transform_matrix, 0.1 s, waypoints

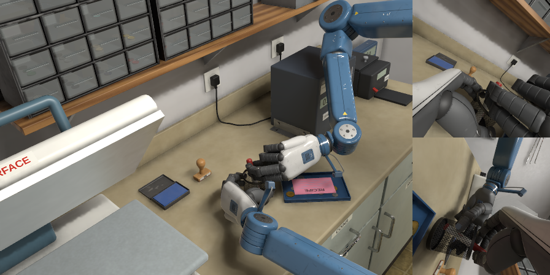R 695 -228 120, 86 -40 -30, 46 87 16, 14, tips 21 48 176, 34 84 177, 9 83 178, -15 61 79, -31 60 72. L 696 -216 61, -47 -80 -37, -86 51 0, 74, tips 22 -18 176, 34 -112 178, 9 -114 178, -15 -61 80, -31 -59 72. Camera 756 730 861, 7 -84 -54, -100 -2 -9
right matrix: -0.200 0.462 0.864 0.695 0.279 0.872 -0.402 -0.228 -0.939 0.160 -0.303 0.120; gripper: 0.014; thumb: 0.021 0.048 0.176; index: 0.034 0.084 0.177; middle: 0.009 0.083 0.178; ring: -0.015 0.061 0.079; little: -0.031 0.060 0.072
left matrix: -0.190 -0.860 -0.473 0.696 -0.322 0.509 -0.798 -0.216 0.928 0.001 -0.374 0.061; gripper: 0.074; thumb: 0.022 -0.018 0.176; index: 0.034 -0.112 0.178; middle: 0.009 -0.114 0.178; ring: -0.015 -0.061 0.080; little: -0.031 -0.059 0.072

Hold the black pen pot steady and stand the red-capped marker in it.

right matrix: -0.203 0.462 0.863 0.695 0.282 0.872 -0.400 -0.227 -0.938 0.162 -0.308 0.117; gripper: 0.000; thumb: 0.021 0.058 0.173; index: 0.033 0.080 0.176; middle: 0.009 0.078 0.175; ring: -0.014 0.060 0.080; little: -0.030 0.059 0.072
left matrix: -0.190 -0.860 -0.473 0.697 -0.322 0.510 -0.798 -0.216 0.927 0.001 -0.374 0.061; gripper: 0.060; thumb: 0.021 -0.031 0.175; index: 0.033 -0.106 0.177; middle: 0.009 -0.108 0.176; ring: -0.015 -0.061 0.079; little: -0.030 -0.058 0.073
